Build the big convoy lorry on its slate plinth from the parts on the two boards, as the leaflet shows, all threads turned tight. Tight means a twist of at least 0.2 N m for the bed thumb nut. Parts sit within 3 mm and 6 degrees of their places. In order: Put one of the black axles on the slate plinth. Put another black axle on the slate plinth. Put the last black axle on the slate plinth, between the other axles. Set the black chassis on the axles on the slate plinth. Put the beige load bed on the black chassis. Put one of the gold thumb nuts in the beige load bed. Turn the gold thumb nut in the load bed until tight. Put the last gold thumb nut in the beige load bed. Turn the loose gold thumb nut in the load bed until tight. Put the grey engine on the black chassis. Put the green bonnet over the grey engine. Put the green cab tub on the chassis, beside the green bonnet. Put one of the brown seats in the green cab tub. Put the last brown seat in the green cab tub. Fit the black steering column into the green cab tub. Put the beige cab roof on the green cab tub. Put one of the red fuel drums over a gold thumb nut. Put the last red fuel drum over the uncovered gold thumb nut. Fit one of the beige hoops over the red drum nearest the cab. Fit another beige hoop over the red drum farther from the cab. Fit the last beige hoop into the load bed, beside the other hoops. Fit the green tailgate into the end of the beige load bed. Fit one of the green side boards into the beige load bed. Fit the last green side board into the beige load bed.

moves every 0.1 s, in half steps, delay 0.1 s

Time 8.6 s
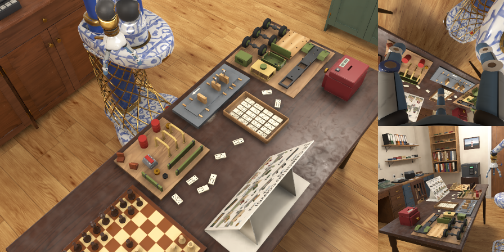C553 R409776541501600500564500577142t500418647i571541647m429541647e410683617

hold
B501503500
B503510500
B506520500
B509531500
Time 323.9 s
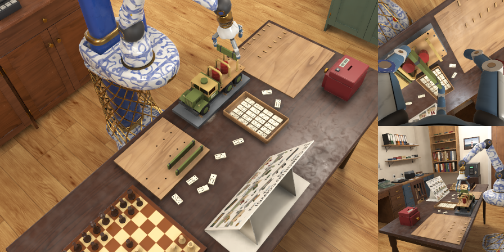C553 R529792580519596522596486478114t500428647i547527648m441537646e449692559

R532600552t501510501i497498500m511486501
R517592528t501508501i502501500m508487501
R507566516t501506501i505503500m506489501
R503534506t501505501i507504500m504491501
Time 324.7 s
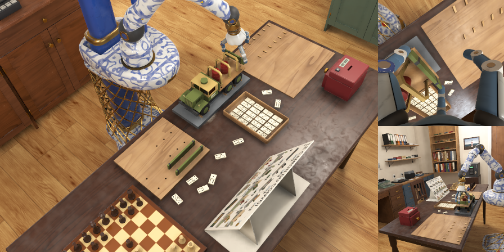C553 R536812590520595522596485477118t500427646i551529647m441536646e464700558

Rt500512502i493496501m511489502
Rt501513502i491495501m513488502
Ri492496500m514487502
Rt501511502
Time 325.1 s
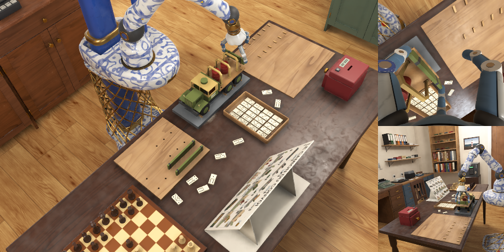C553 R536812590520595522596485477113t500429647i545526648m441537646e464700558

Rt501509501i500500499m510486501
Rt501507501i504502500m506488501
Rt501505501i507504500m504490501
R500500500t501504501i508504500m503493501
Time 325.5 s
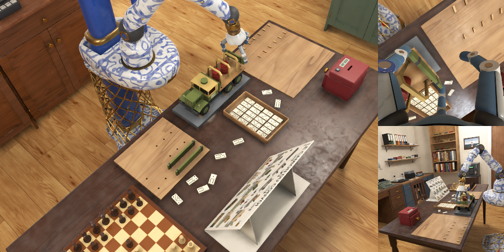C553 R536813590520595522596485477113t500428646i545526647m441536646e464700558

R499502499500502500500t500503501i506504500
R499504496i505503500m503495501
R499506493499502501500t500507501i499500500m506493501
R499506493500502503500t500511502i494496500m510490502
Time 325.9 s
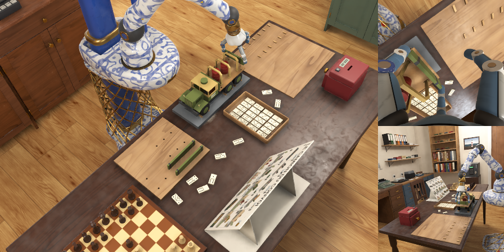C553 R536813590520595522596485476120t500426646i552530647m440536646e464700558

R497504497t500513502i490494500m513488502
R499502499m514488502
R500504500m513487502
R500506500t501509501i501500500m510487501
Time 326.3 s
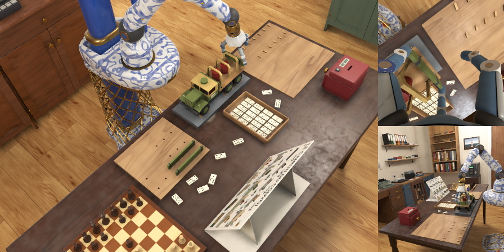C553 R535814589519596522596486476111t500429647i543525647m442537646e465701558

R500506500t501507501i505503500m506488501
R500506500t501505501i507504500m504490501
R500506500t501504501i507504500m503492501
R500508500t500504501i505503500m503493501
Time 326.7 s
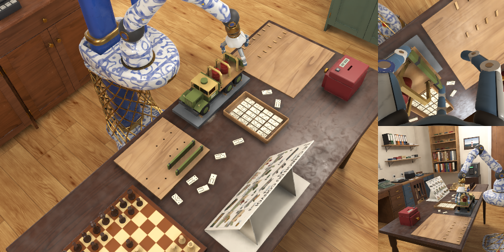C553 R535816589519596522596486476115t500428646i548527648m441536646e465701558

R499508501t500503501i504502500m503494501
R499510501t500507501i500500499m506492501
Rt500511502i494496500m511489502
Rt500512502i491495500m514487502
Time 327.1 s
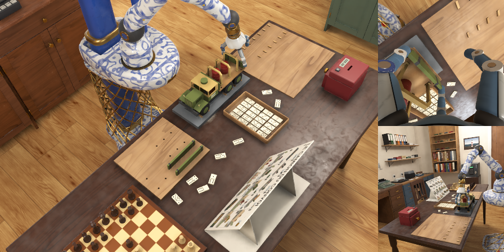C553 R535817589519596522596486476119t500427646i551530647m440536646e466702558

R500500500
Rm513486502
Rt501510502m512485502
hold
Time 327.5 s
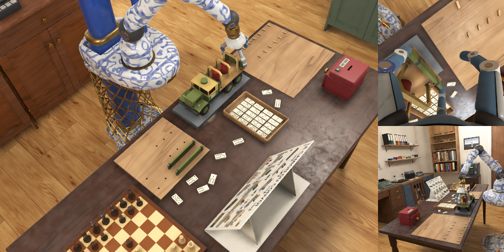C553 R535817589519596522596486476111t500428647i543525647m441537646e466702558

hold
R500500500
Rt500506501m507492501
Rt500501500m501499500
Rt500499500i501501500m499500500
Rt500498500i502501500m499500500
Rt500498500i503502500m498500500
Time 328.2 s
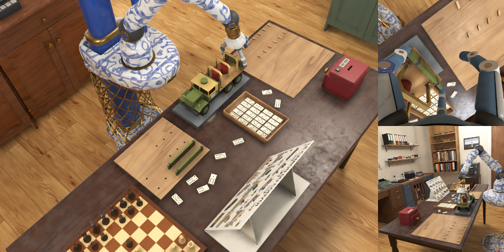C553 R535817589519596522596486476114t500426646i543525648m440538646e466702558

Rt500498500i503502500m498501500
Rt500495500i510506500m492503501
Rt500492500i519511500m490504501
Rt500495500i521512499m492502500
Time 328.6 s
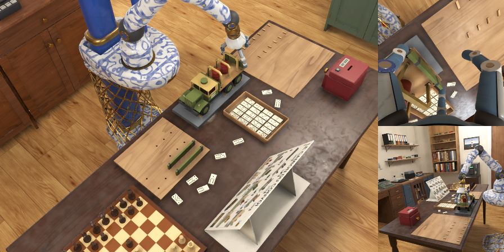C553 R535817589519596522596486476131t500420646i553531648m432542646e466702558

Rt500499500m497500500
Rt500502500m501498500
Rt500502500m502498500
hold
Rm501499500
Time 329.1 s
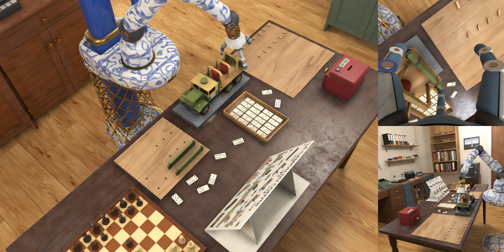C553 R535817589519596522596486476142t500421646i568539647m432540646e466702558

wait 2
R499476499
R499452499t500503500i498499500m503498500
R500436500t500509500i493496500m508496500
R500432497500502500500t500512500i490494500m510494500
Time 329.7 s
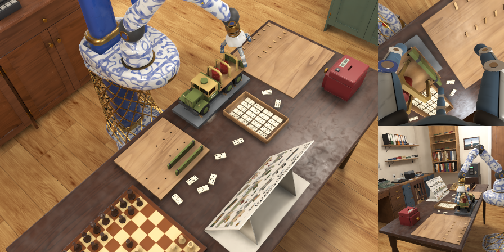C553 R535811589519596522596486476138t500422646i567539647m433538647e462698559

R492438480499512501500t500510500i491494500m510494500
R482450462497522503500t500507500i491495500m510494500
R476468448497530503500t500505500i491495500m510494500
R473486439497534503500t500505500i490495500m510494500
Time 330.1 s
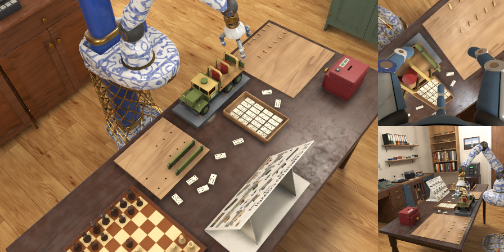C553 R533799584521596518593486466111t500435647i555532647m446531647e452692562

R469496435497536503500t500506500i491495500m510494500
R468498433496536504500t500508500i490494500m510494500
R469498435497536506500t500509500i490494500m510494500
R469500435497536506500t500509500i490494500m510494500
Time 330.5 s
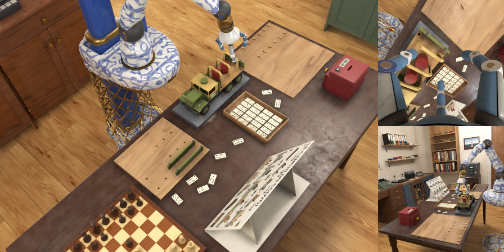C553 R527798570523597511581487443088t500443647i543525647m458524647e446689564

R469500435497538506500t500508500i490494500m510494500
R469500435496538504500t500508500i489494500m511494500
R472500435499536504500t500511500i489494500m511494500
R471500433499536504500t500512500i489493500m511494500
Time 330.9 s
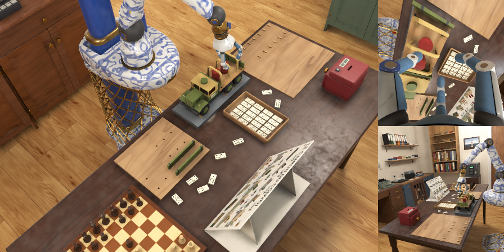C553 R520798556521598503563489423062t500454647i531518647m470517647e442688564

R469498435499536504500t500512500i489494500m509495500
R469498435497536506500t500512500i495497500m505497500
R469500435497538506500t500512500i495497500m504498500
R471500433500538506500t500506500i498499499m502499499
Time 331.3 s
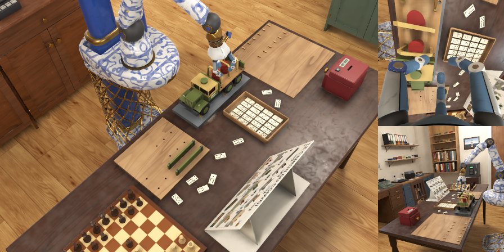C553 R514798541518598498541490409037t500469647i521512647m479512647e440688564

R471500433500536506500t500502499i493496498m507496498
R471500433500536506500t500502500i499499500m501500500
R472500435499536504500i499499500m501500500
R469498435499538504500t500505499i496498498m503498499
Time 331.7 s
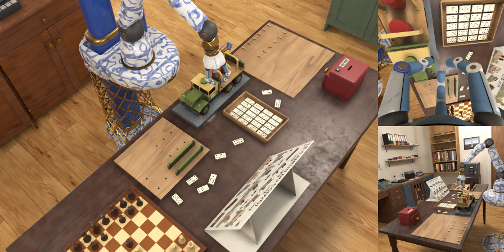C553 R508798527514599494515492401028t500474646i517510646m483510646e441688561

R469498435501538504500t500502500i502501500m498501500
R471500433501536504500t500502500
R471502433501536504500
R471502433501538504500
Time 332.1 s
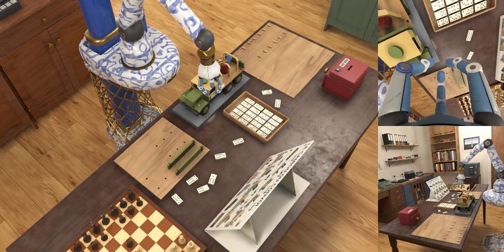C553 R501798513509599492489493401027t500477646i518510646m482511646e442690557

R471504433501538504500
R471510433501538504500
R471516436501538504500e510518462
R471520436503536503500
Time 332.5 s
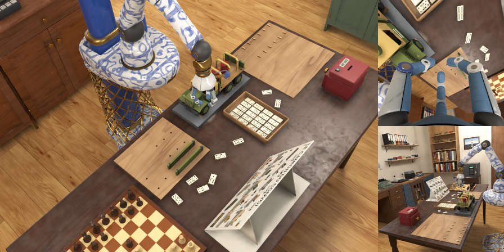C553 R495799499503600493462494408028t500478646i519511646m481511646e444693550

R472524438503534503500
R475528440501532501500
R473532442501530501500
R475536443501530501500
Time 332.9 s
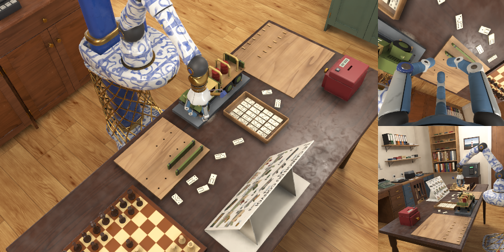C553 R489805486500600495440496420028t500478646i519511646m481511646e447698541

R476542445501528501500
R476544448501528501500
R476544448501528501500
R476544448501530501500
